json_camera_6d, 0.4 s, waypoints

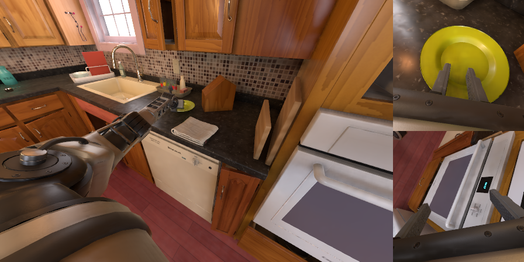R 590 178 -90, -27 18 95, -18 -97 13, 110. L -120 -157 861, 10 1 100, 99 7 -10, 30. Head 39 36. Camera 1320, 0 -81 -59
{"right": {"position": [0.590, 0.178, -0.090], "rotation": [-0.945, 0.138, -0.295, -0.185, -0.974, 0.135], "gripper": 0.110}, "left": {"position": [-0.120, -0.157, 0.861], "rotation": [0.069, -0.998, 0.001, 0.993, 0.068, -0.099], "gripper": 0.030}, "head": [0.682, 0.633]}

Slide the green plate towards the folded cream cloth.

{"right": {"position": [0.590, 0.178, -0.090], "rotation": [-0.945, 0.138, -0.296, -0.185, -0.973, 0.135], "gripper": 0.110}, "left": {"position": [-0.119, -0.155, 0.865], "rotation": [0.069, -0.998, 0.001, 0.993, 0.069, -0.098], "gripper": 0.030}, "head": [0.680, 0.632]}
